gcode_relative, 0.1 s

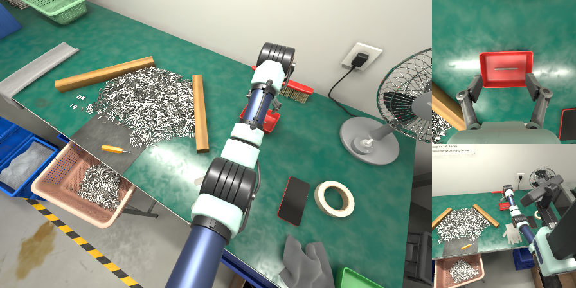R 684 92 97, 26 0 -96, -1 -100 0, 82. Base. Camera 253 32 590, 38 23 -90, 51 -86 0

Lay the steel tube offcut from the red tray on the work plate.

G91 G1 X2.8 Y-1.5 Z-16.2
